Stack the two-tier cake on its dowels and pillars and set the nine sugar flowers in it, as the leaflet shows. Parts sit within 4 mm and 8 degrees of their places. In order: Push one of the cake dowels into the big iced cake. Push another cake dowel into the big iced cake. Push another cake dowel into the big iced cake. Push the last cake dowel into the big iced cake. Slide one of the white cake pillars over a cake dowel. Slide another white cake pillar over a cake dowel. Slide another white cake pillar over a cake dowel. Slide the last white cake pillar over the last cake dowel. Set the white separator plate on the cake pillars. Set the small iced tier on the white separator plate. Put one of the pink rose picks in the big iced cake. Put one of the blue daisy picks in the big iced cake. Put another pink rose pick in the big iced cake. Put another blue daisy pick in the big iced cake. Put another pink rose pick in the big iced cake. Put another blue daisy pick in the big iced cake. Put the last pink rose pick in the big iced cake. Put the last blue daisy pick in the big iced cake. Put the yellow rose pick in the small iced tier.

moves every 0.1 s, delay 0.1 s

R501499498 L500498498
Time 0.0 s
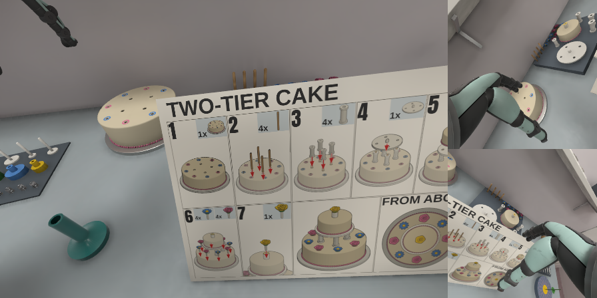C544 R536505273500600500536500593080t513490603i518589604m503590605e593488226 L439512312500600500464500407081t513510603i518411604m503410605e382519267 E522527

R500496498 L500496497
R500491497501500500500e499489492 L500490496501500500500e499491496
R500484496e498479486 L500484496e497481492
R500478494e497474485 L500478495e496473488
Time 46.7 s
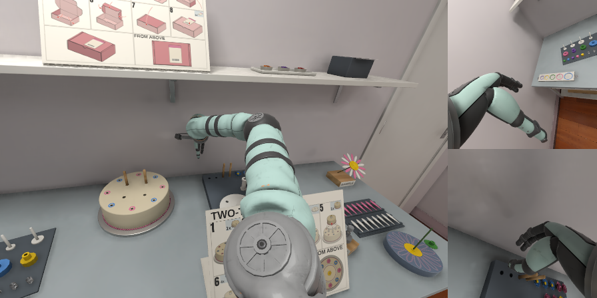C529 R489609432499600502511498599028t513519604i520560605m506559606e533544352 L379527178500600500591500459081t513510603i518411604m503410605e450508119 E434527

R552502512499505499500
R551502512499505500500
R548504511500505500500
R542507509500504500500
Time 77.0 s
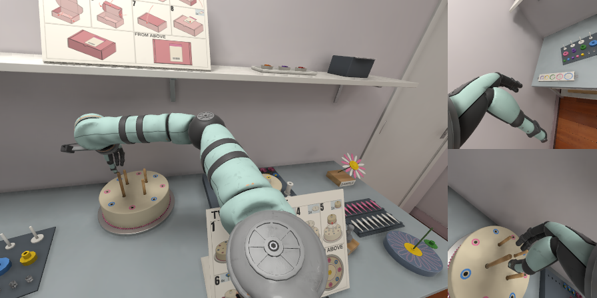C529 R419597380501600502489498599027t513519605i520559605m506559605e497545349 L380527178500600500591500459081t513510603i518411604m503410605e451508119 E434527

hold
Rt500504500i500497500m500497500
Rt500506500i500495500m500495500
Rm500495500
Rt500505500i500495500m500495500
Rt500505500i500495500m500495500
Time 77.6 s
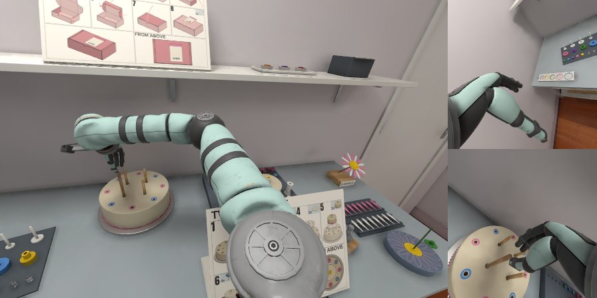C529 R419597380501600502489498599019t513524605i520555605m506555605e497545349 L380527178500600500591500459081t513510603i518411604m503410605e451508119 E434527

Ri500495500m500495500
Rt500505500i500495500m500495500
Rt500505500i500495500m500495500
Rt500505500i500494500m500495500
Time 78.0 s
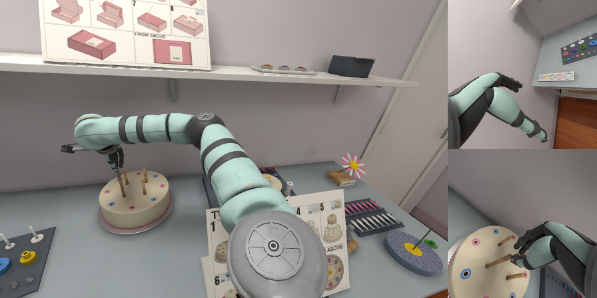C529 R419597380501600502489498599008t513529605i520550605m506550605e497545349 L380527178500600500591500459081t513510603i518411604m503410605e451508119 E434527

Rt500505500i500494500m500495500
R501499500t500505500i499495500m500495500
R501504500t500505499i499497499m500497499
R500509501t501509497i498495498m499495498
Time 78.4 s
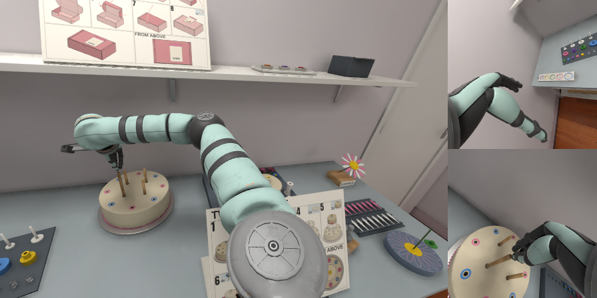C529 R419598380501600502489498599000t513535605i520543606m506543606e497546349 L380527178500600500591500459081t513510603i518411604m503410605e451508119 E434527

R500509501t500507498i499496499
R501509500t500504499i500499500m500498500
R502515499t501505498i500498499m500498499
R502524499t501508497i499496498m500496498
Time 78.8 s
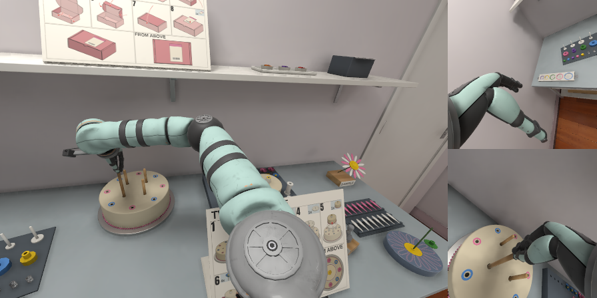C529 R419601380501600502489498599000t512536605i520542605m505542605e496547349 L380527178500600500591500459081t513510603i518411604m503410605e451508120 E434527

R501529500
R501534501
R501535502
R501532503
